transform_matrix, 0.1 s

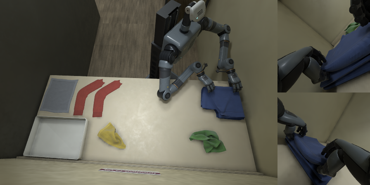R 461 -85 61, 55 -2 -84, 78 -35 52, 39, tips 17 19 123, 26 74 124, 6 74 124, -15 73 121. L 612 33 61, 58 -22 -78, -59 55 -59, 34, tips 17 -23 123, 26 -74 124, 6 -74 124, -15 -73 121. Base. Camera 389 -833 1196, -28 26 -92, 74 67 -4
right matrix: 0.308 0.779 0.546 0.461 0.935 -0.353 -0.024 -0.085 0.173 0.518 -0.837 0.061; gripper: 0.039; thumb: 0.017 0.019 0.123; index: 0.026 0.074 0.124; middle: 0.006 0.074 0.124; ring: -0.015 0.073 0.121
left matrix: -0.558 -0.590 0.583 0.612 -0.807 0.550 -0.215 0.033 -0.194 -0.591 -0.783 0.061; gripper: 0.034; thumb: 0.017 -0.023 0.123; index: 0.026 -0.074 0.124; middle: 0.006 -0.074 0.124; ring: -0.015 -0.073 0.121
base: 0.000 0.000 0.000

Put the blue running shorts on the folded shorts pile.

right matrix: 0.308 0.779 0.545 0.462 0.935 -0.353 -0.025 -0.085 0.173 0.518 -0.838 0.061; gripper: 0.036; index: 0.026 0.073 0.124; middle: 0.006 0.073 0.124
left matrix: -0.559 -0.591 0.582 0.612 -0.807 0.550 -0.215 0.033 -0.193 -0.589 -0.784 0.059; gripper: 0.042; thumb: 0.017 -0.016 0.124; index: 0.026 -0.073 0.125
base: 0.000 0.000 -0.001
